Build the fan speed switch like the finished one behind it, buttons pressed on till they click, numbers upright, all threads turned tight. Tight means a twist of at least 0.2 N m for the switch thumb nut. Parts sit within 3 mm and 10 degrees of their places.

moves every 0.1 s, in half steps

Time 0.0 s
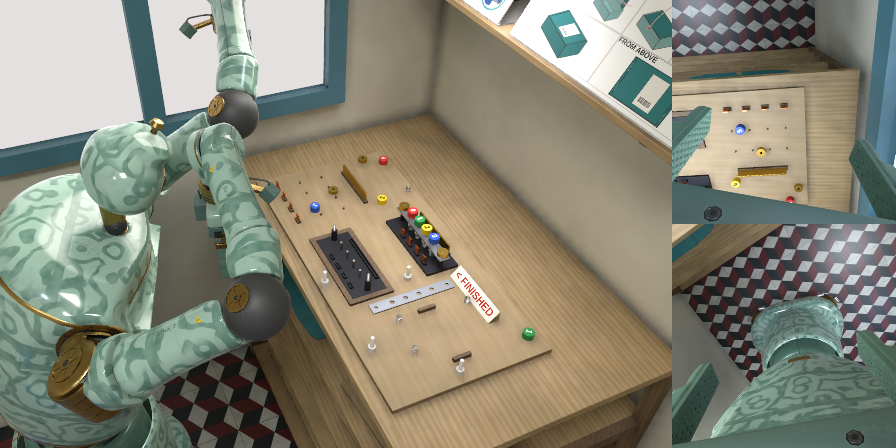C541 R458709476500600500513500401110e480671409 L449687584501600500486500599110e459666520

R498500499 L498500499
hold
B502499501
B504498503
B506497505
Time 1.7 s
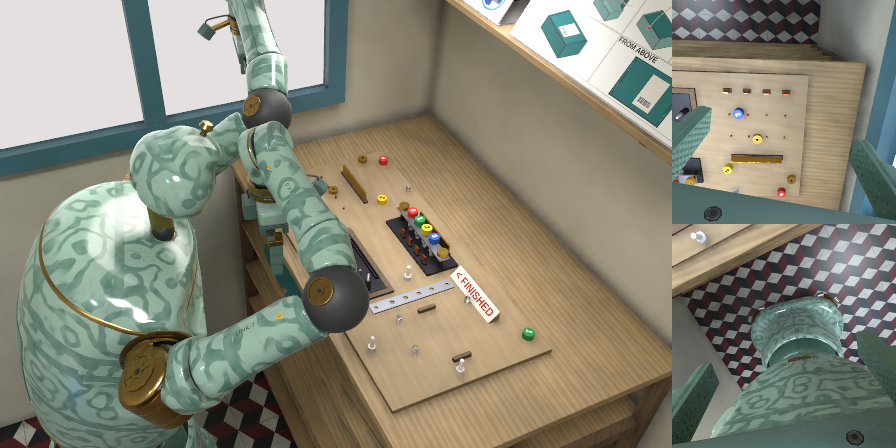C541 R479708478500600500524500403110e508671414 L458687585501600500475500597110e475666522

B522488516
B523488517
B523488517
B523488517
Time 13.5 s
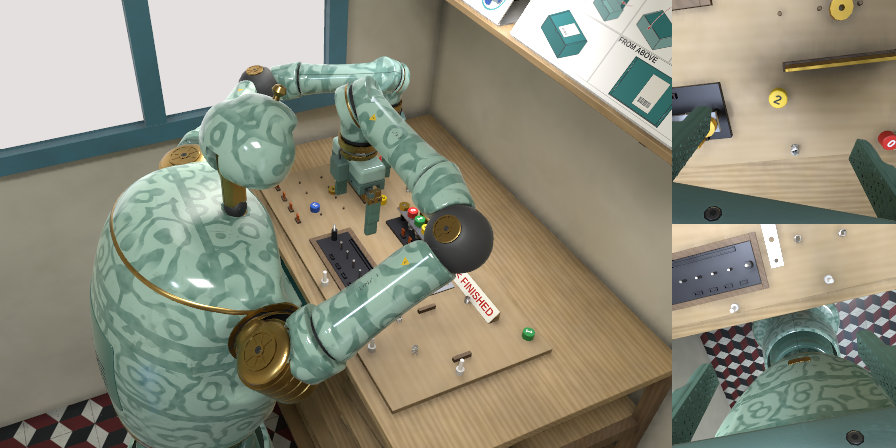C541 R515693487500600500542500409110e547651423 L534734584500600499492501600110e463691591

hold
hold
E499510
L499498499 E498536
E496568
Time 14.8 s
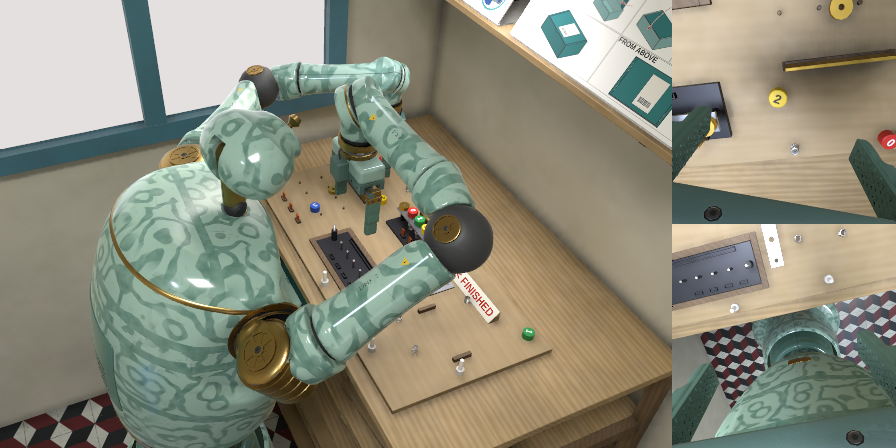C541 R515693487500600500542500409110e547651423 L534734584500600500492500600110e463691591

hold
hold
R506514499500500500460 L507508504
R513532497500500500460 L519520508500500500460
R523550498500500500460 L531532516500500500460
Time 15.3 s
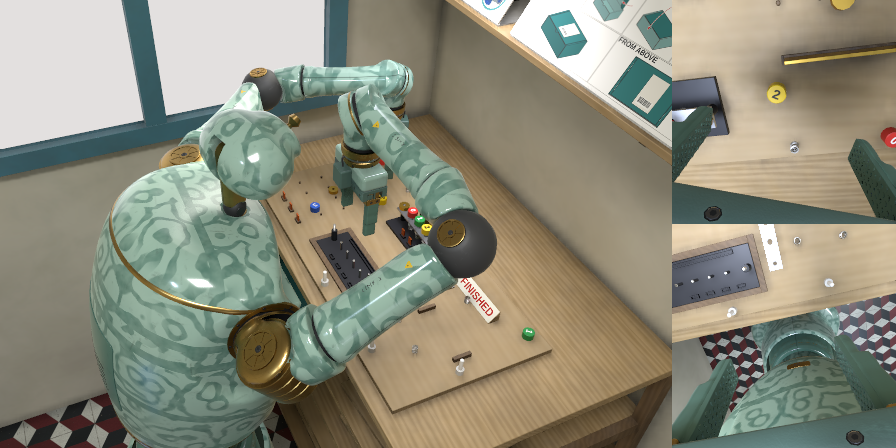C541 R517698487500600500542500409068e549653423 L537737585500600499492501600092e465692590

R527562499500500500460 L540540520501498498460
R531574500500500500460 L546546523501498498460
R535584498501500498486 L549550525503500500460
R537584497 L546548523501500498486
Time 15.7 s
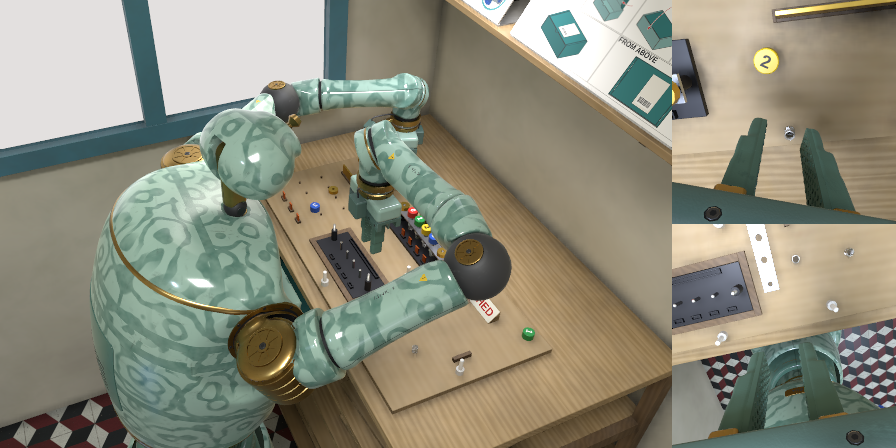C541 R524713487500600500542500409025e555662421 L546746590500600500491500600028e475698586

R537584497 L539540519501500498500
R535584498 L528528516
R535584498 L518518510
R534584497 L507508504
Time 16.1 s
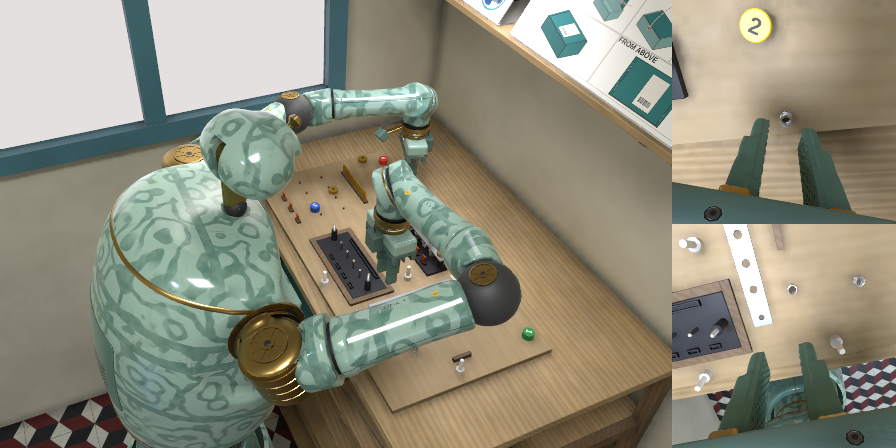C541 R532732487500600500542500409025e560673420 L553753593500600500491500600025e482702581

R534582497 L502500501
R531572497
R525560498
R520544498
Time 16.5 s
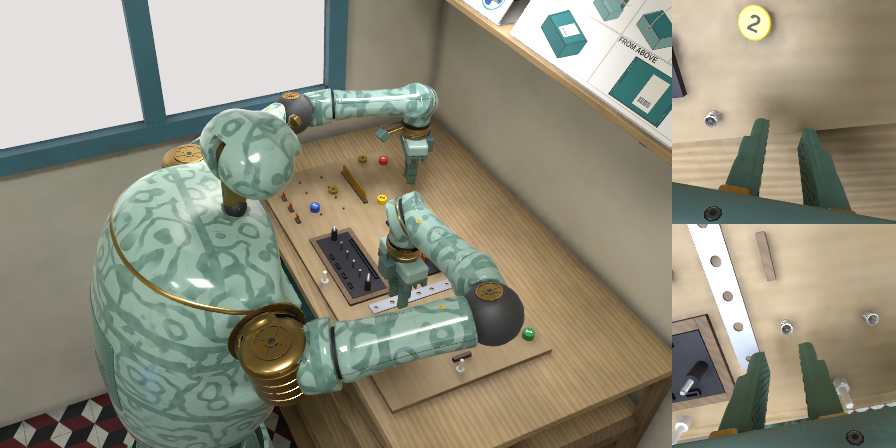C541 R540750486500600500542500409025e563683418 L554753593500600500491500600025e482702581

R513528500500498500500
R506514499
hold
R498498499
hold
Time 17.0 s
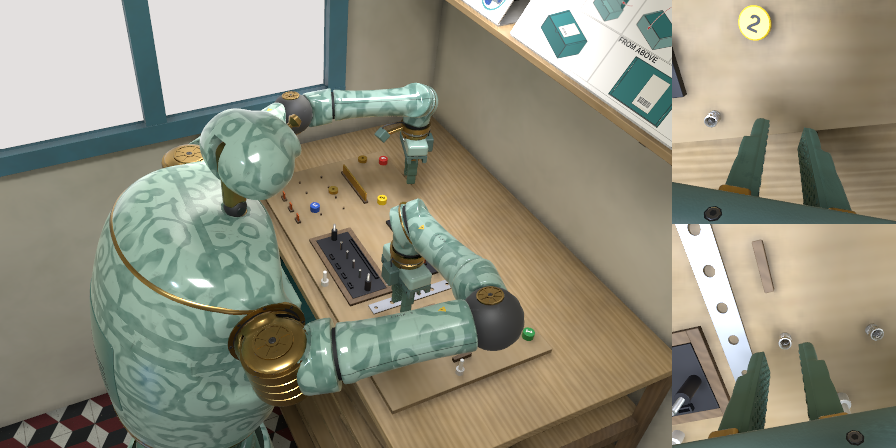C541 R541753486500600500542500409025e563685418 L554753593500600500491500600025e482702581

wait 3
R498498499
hold
hold
R498516499 L504498483
R498534499500502500500 L512498463
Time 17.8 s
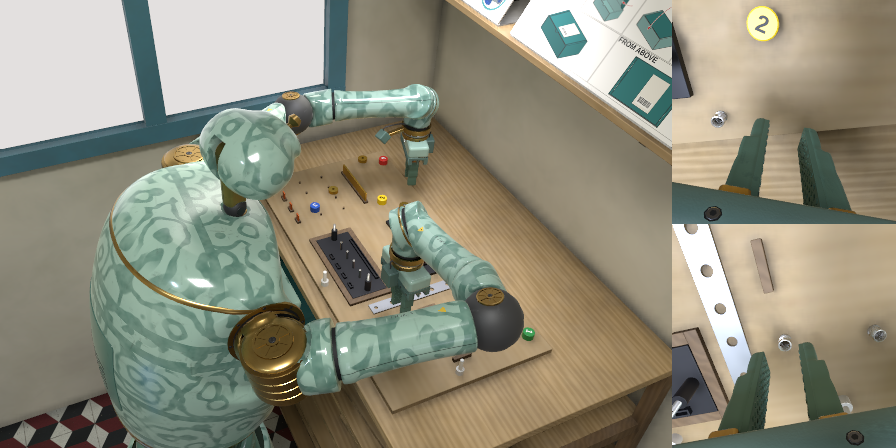C541 R541755486500600500542500409025e564686418 L554753591500600500491500600025e482702581

R498536499 L521498447
R498530499 L525498438
R498518499 L521498447499500502500
R498508499 L514498465
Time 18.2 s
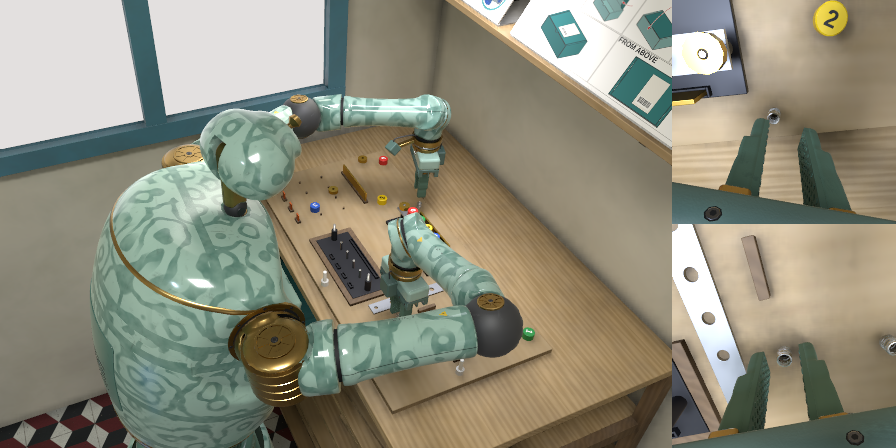C541 R541761486500600500541500409025e564690419 L559753579500600500491500600025e487702578

R498504499 L506498484
L499498494
R500500500
hold
hold
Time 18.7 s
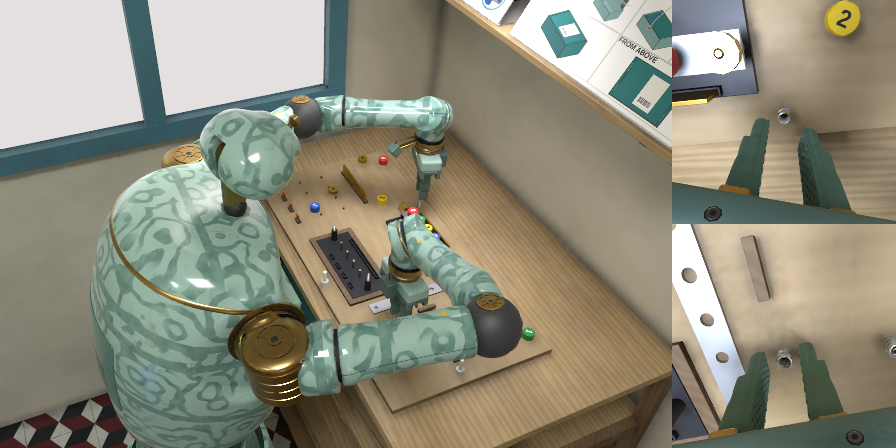C541 R541761486500600500541500409025e564690419 L560753578500600500491500600025e488702577

R498498499500500500475
hold
hold
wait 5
R499498502
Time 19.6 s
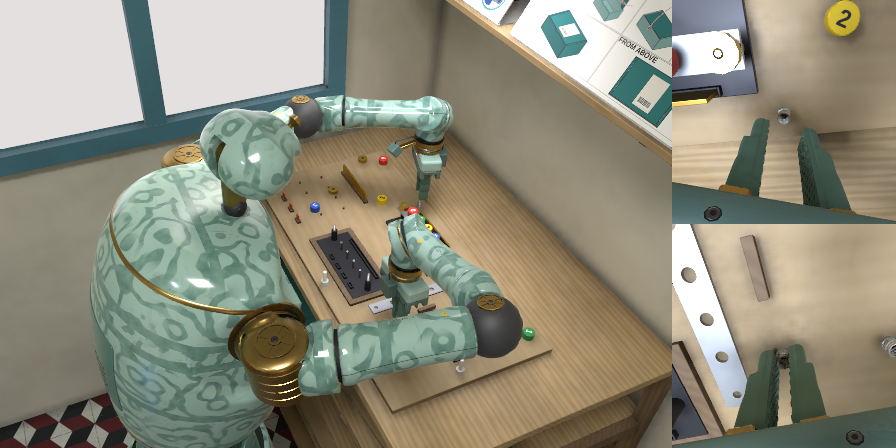C541 R541761486500600500541500409010e564690419 L560753578500600500491500600025e487702577

R496482505
R491464511
R480456530
R469452553
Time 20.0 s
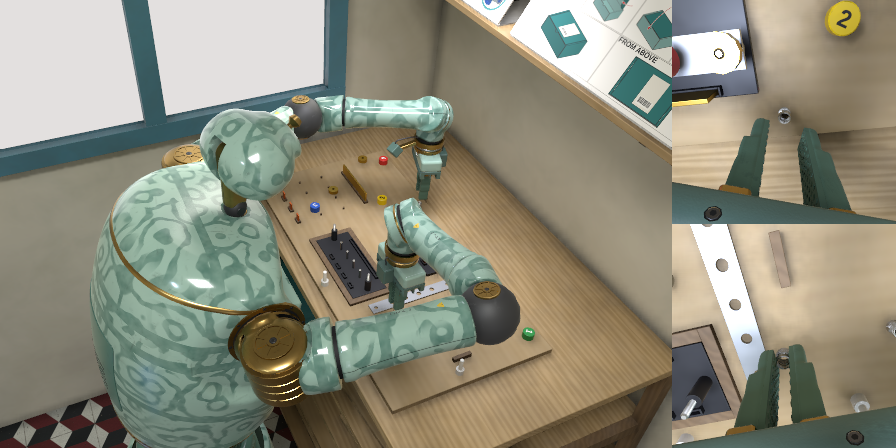C541 R538754491500600500541500409010e563687422 L560753578500600500491500600025e487702577

R457456571
R451462581
R447468586
R447476589
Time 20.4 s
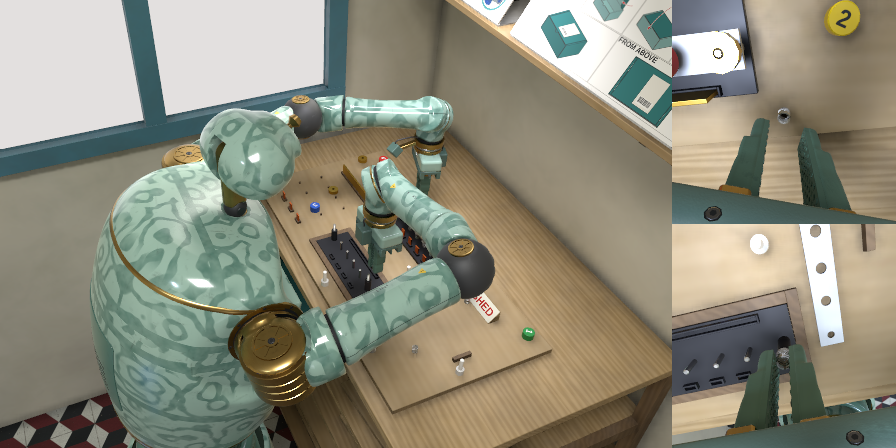C541 R527746509500600499541499409010e556682441 L560753578500600500491500600025e488702577

R446484590e450506589
R446494587
R454512574
R467528556
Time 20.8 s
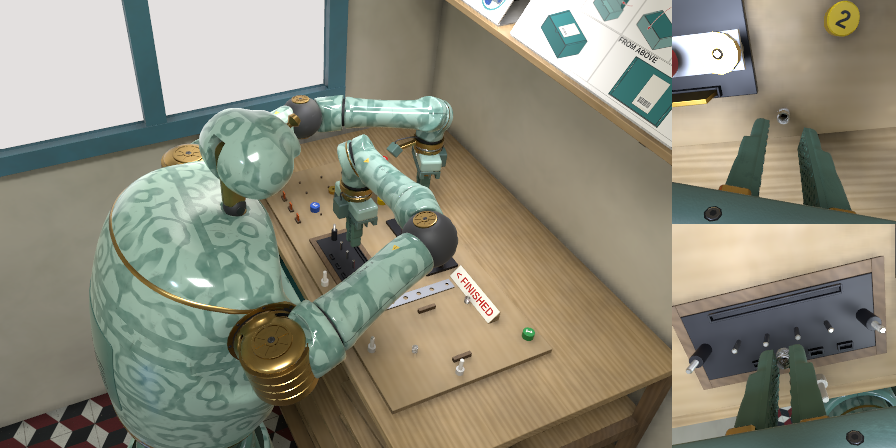C541 R516746527500600499541499409010e545684459 L559753578500600500491500600025e488701577

R482534532
R495532509
R501518498501500498500
hold
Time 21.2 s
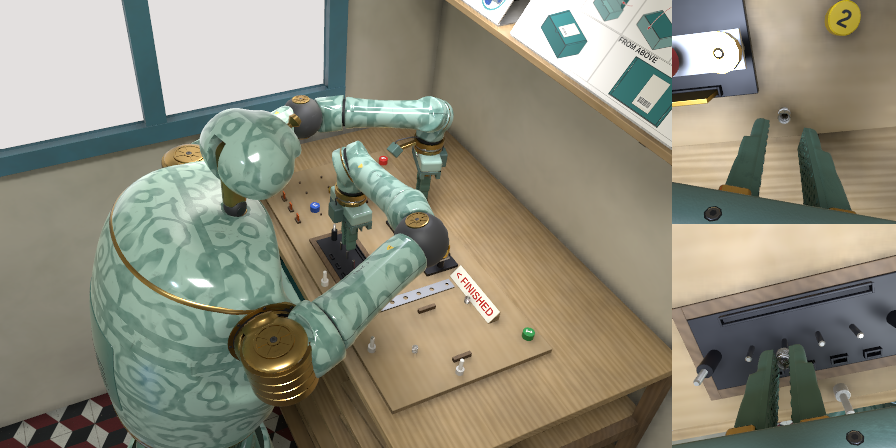C541 R515752529500600500541500409010e542688463 L560753578500600500491500600025e488701577

hold
R498504499 L498518499500500497500
R497510497503500500500 L498536499
R498512499 L500534500
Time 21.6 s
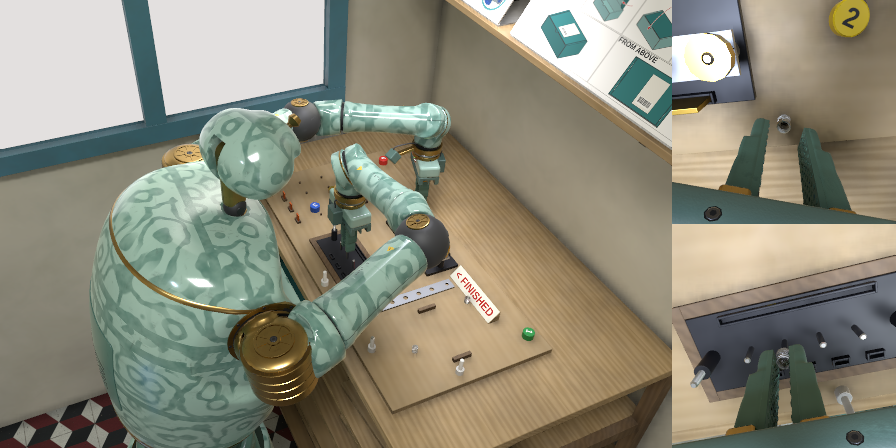C541 R515753529500600501542501409010e542688462 L559758578501600500491500600025e487704577

R501510498 L500526500
R498510499 L498518499
R500514500 L498510499
L500504500
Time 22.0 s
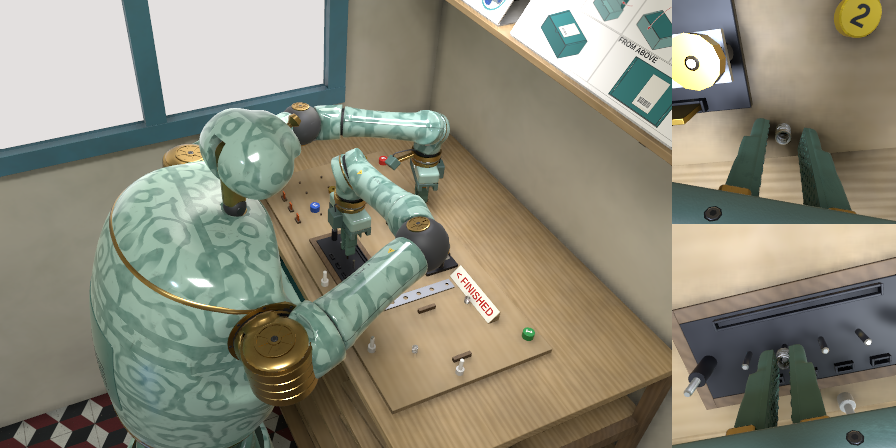C541 R515756529500600501541501409010e542690462 L560762578501600500491500600025e487706577

hold
hold
L498498499500500500475
hold
hold
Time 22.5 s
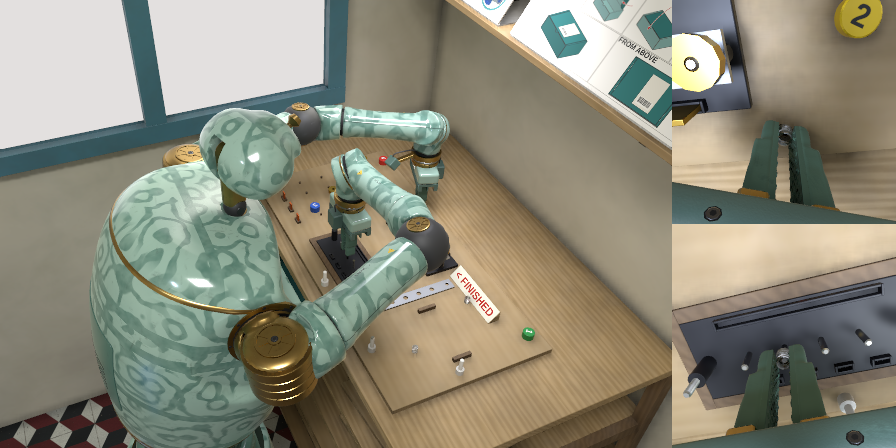C541 R515756529500600501541501409010e542690462 L560762578501600500491500600010e487706577

hold
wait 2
R498510499
R498522499
R500520500
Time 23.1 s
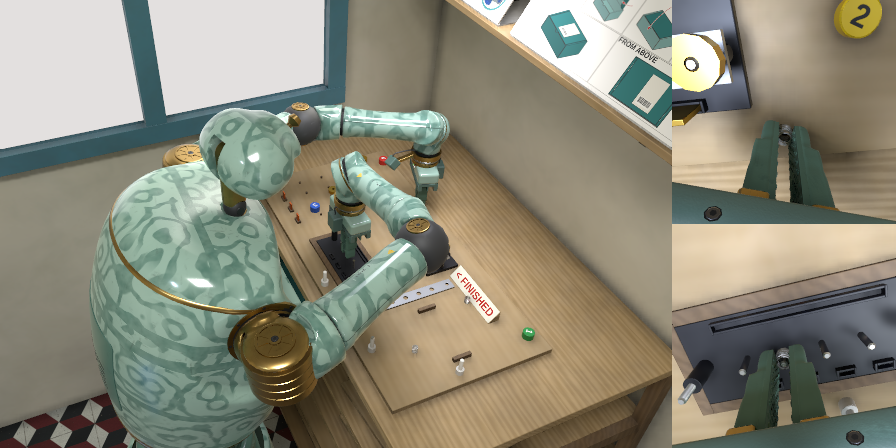C541 R515758529500600501541501409010e543692462 L560762578501600500491500600010e487706577

R500512500
R500506500
R500504500500500500510
hold
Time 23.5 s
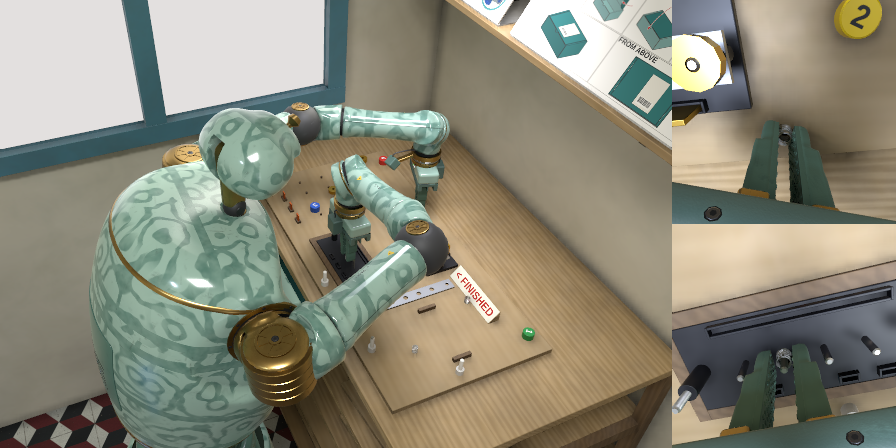C541 R515760529500600501541501409020e542693463 L559762578501600500491500600010e487706577

R498502499 L500496500
L498482499
R498496499 L494464495
R500480500 L483448486
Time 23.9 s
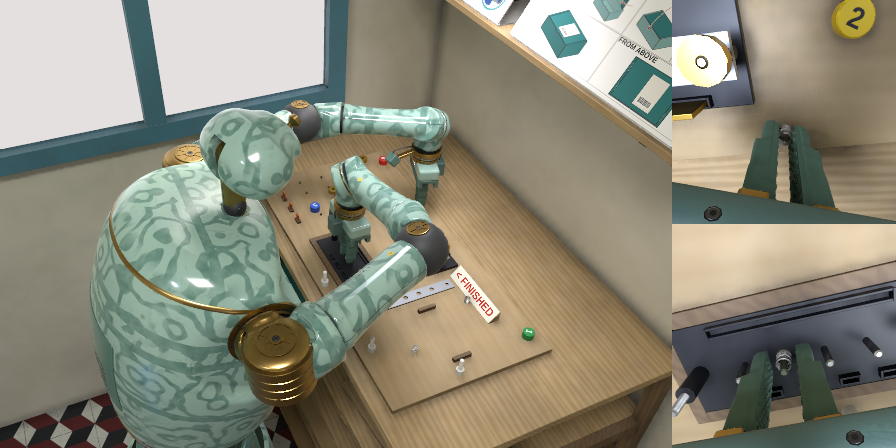C541 R515760529500600501541501409020e543693463 L559758578501600500491500600010e486704578

R501462498501500498505 L470442473
R507448485 L452442458
R514444467 L438452446
R528456440499500502500 L429462441
